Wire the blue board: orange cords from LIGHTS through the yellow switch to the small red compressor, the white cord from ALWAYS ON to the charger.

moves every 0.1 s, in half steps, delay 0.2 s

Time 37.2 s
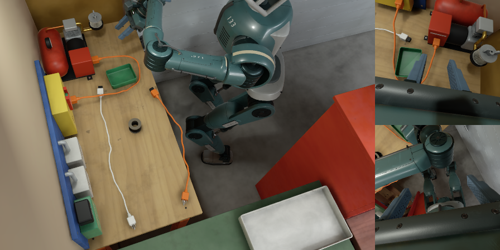C564 R503735499500600500509500600110e536694564 L454789492433570476467500594041e494742430

hold
B501500503
B503501512
B507502527
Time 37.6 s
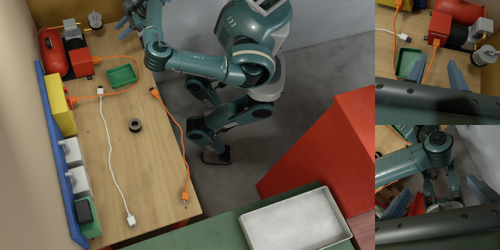C564 R503735499500600500509500600110e536694564 L454789491433570476467500594041e494742430

B510503543
B513503557
B515504566
B517505572
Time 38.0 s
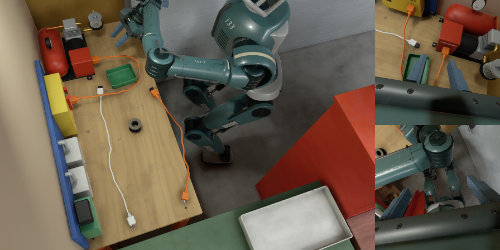C564 R499735490500600500500500600110e528694560 L450789479435570470459500591041e496742423

B517505573
B517505570
B515504564
B512503554
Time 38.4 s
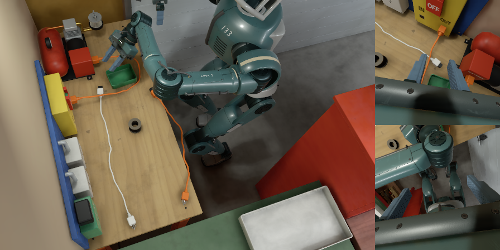C564 R492735470500600500480500598110e506694545 L446789448443570458441500581041e502742404

B509502540
B506501524
hold
hold
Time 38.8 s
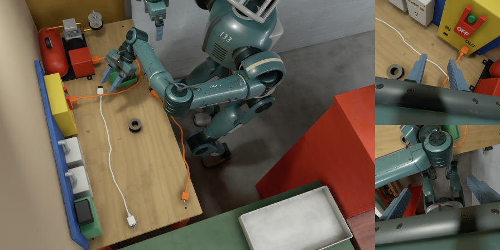C564 R490735455500600500466500594110e492694529 L448789427449570450430500571041e511742390

hold
hold
hold
L500502497
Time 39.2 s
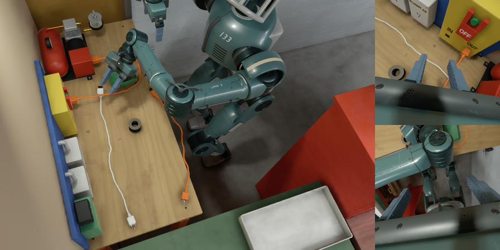C564 R489735455500600500465500594110e490694528 L448789427450570450429500571041e511742388

L498510484500494497500
L495530449501484493500e504502490
L494554404501468490500e509506478
L498572359502454489500e514510467
L511586321501442487500e519510463
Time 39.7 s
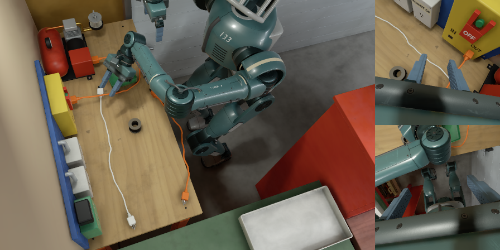C564 R489735455500600500465500594110e490694528 L447792422454571447426502567041e512742388

L528588291501432490500e520514458
L548580273500424494500e528516452
L566566269497424500500e528518452
L579550278493428504500e530514457
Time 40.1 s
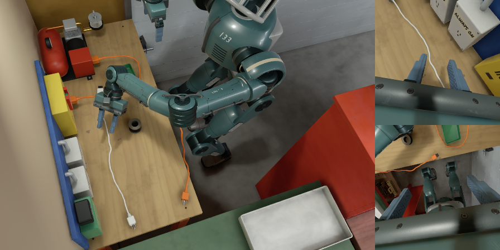C564 R489735455500600500465500594110e490694528 L449809387484575435406508533041e515745380

L583532303492436509500e528510461
L575518338490448510500e524510468
L561506382490462510500e518506475
L540502428492478506500e511504485
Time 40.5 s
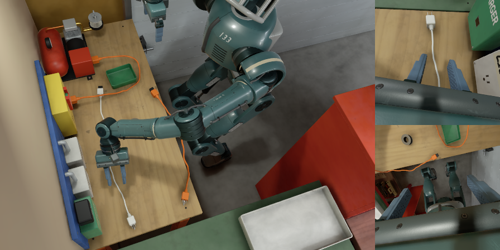C564 R489735454500600500465500594110e490694528 L463821341517573434402506481041e521748371

L517498470497490503500
hold
L499498501
hold
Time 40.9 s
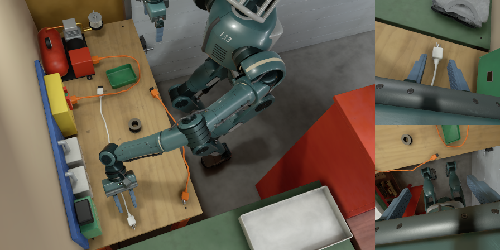C564 R489735455500600500465500594110e490694528 L472822323527571435407500462041e524749367

hold
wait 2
L500500503
hold
L500500503
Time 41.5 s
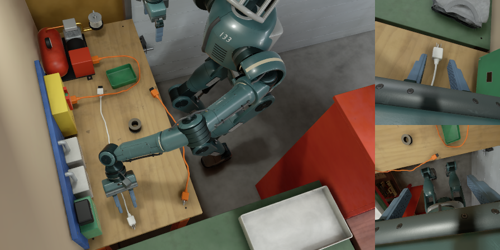C564 R489735455500600500465500594110e490694528 L472821323527571435407500462041e524749367

hold
hold
L502506489499498499500
L506516479e503526494
L510524471500496500500e508538491
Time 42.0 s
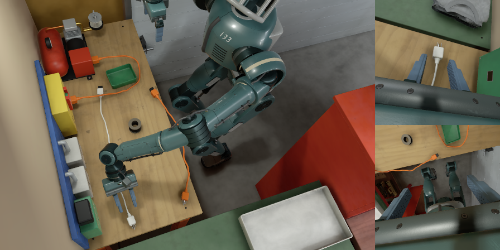C564 R489735455500600500465500594110e490694528 L472822324527571435407500462041e524749367

L513528468499494501500e507540493
L512530470499494501500e501544499
L508532477500496500500e502542504
L505528486e502532504
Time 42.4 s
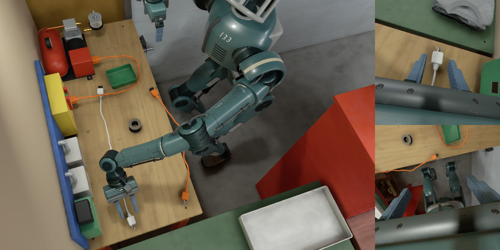C564 R489735454500600500465500594110e490694528 L474826318529570435409500459041e525755366

L503524494
L500520497
L500514497
L501510499
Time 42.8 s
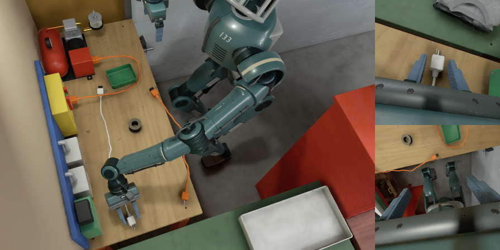C564 R489735455500600500465500594110e490694528 L475832315530571436410500457041e525762367

hold
hold
L499498501500500500460
hold
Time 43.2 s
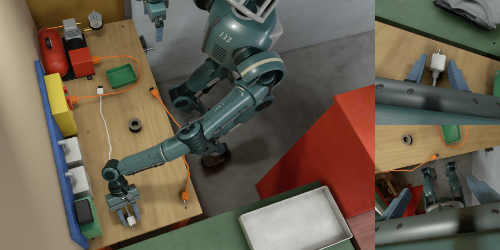C564 R489735455500600500465500594110e490694528 L475834314530571436410500457041e525764368

hold
hold
hold
hold
